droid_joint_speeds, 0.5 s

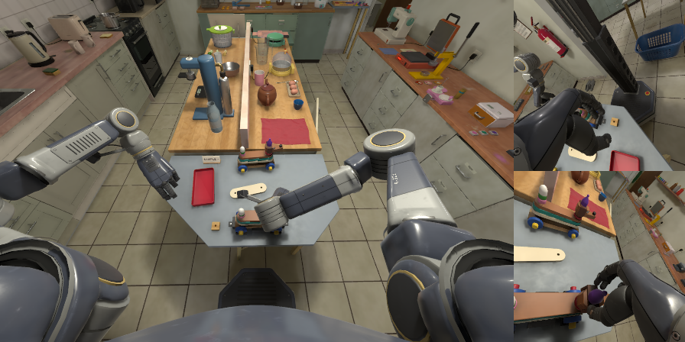R joints 14 76 -121 113 38 -96 139, 369 -75 190, 0 0 -100, 88 -47 0, 38, tips 15 21 125, 24 73 126, 7 73 125, -10 40 66, -22 39 60. L joints 62 84 -98 79 118 -99 -119, 389 305 282, 0 0 -100, 74 67 0, 35, tips 15 -21 124, 24 -72 125, 6 -72 125, -10 -40 66, -22 -39 60. Torso joints 762. Base. Head 0 54. Camera 107 1 793, 58 0 -82, 0 -100 0

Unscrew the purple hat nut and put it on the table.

[0.27, -0.52, 0.28, -0.01, -0.48, -0.30, -0.50, 0.61, 0.000, 0.000, 0.000, 0.000, 0.000, 0.000, 0.000, 0.000, 0.000, 0.000, 0.000, 0.000, 0.000, 0.000, 0.000, 0.00, 0.00, 0.00, 0.00, 0.00, 0.00, 0.00, 0.63, 0.000, 0.000, 0.000, 0.000, 0.000, 0.000, 0.000, 0.000, 0.000, 0.000, 0.000, 0.000, 0.000, 0.000, 0.000, 0.001, 0.000, 0.000, 0.000, 0.00, 0.00]
